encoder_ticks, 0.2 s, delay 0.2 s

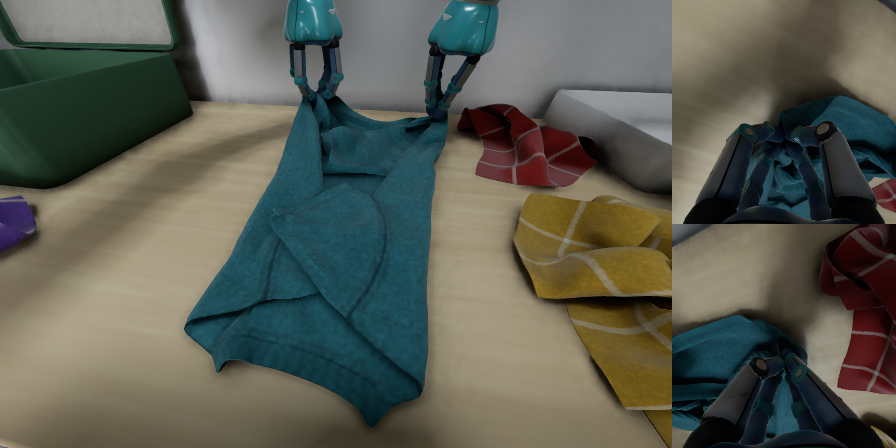R joints 85 32 -76 65 -94 78 28, 595 -120 864, 12 6 -99, -92 -37 -14, 0, tips 0 -1 123, 6 0 128, 0 10 129, -6 0 127. L joints 87 17 -67 41 -99 87 16, 609 80 868, 4 -1 -100, 91 -42 4, 7, tips 0 11 119, 8 0 118, 0 -10 119, -10 0 118. Torso joints 384. Base. Head 5 42. Camera 161 7 982, 74 7 -67, 9 -100 0
3019,2411,1186,2786,980,2932,2367,0,0,-1,123,6,0,128,0,10,129,-6,0,127,3038,2236,1282,2519,921,3037,2229,7,0,11,119,8,0,118,0,-10,119,-10,0,118,384,0,0,2048,2106,2525

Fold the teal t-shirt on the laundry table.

3044,2450,1198,2861,995,2963,2373,0,0,25,99,-43,0,83,0,-44,82,37,0,83,3028,2337,1294,2671,934,3062,2195,0,0,-8,106,-18,0,97,0,18,97,17,0,97,384,0,0,2048,2105,2524
